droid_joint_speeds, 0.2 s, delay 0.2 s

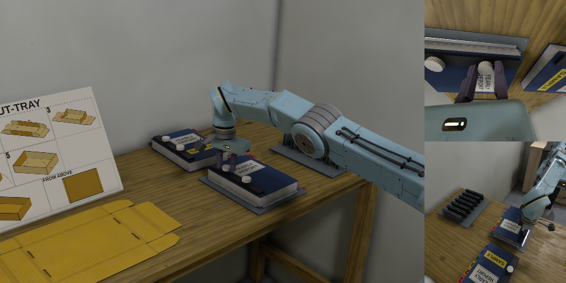R joints -5 76 -24 27 -4 94 38, 791 1 871, 2 0 -100, 95 31 2, 31. Torso joints 514. Base. Camera -175 901 1531, 68 -61 -41, -66 -75 3

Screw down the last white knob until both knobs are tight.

[0.00, -0.16, 0.33, 0.34, -0.25, -0.25, -1.86, 0.57, 0.000, 0.000, 0.000, 0.00]
